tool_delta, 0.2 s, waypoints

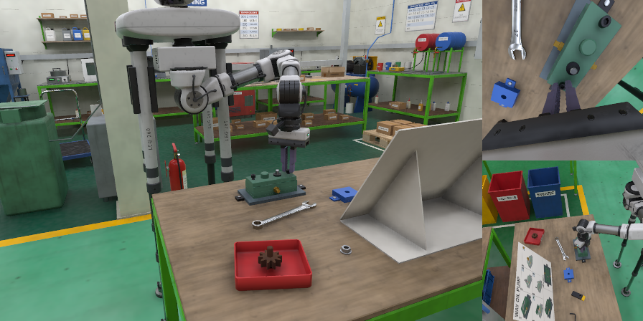R 132 338 942, 0 100 0, -89 0 46, 12. Base. Camera 414, -1 31 95, 100 3 0

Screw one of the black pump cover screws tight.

R500500500500500495488 B500500500
